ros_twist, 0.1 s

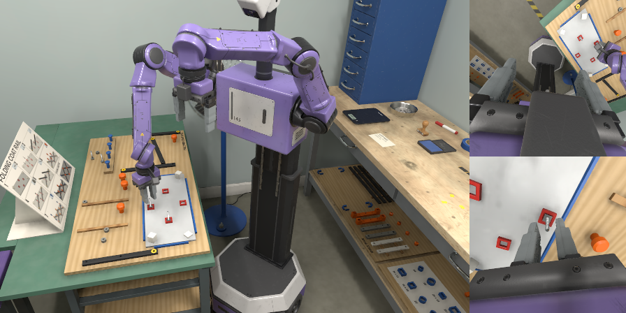R 463 -233 77, 0 0 -100, 99 -15 0, 26. L 520 75 529, 0 0 -100, 0 -100 0, 94. Base. Camera 1191 685 1001, -68 -49 -54, -59 81 2

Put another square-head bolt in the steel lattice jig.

right_twist: {linear: {x: -0.012, y: -0.085, z: 0.092}, angular: {x: 0.00, y: 0.00, z: 0.00}}
right_gripper: {position: 0.026}
left_twist: {linear: {x: 0.000, y: 0.000, z: 0.000}, angular: {x: 0.00, y: 0.00, z: 0.00}}
left_gripper: {position: 0.094}
cmd_vel: {linear: {x: 0.000, y: 0.000}, angular: {z: 0.00}}
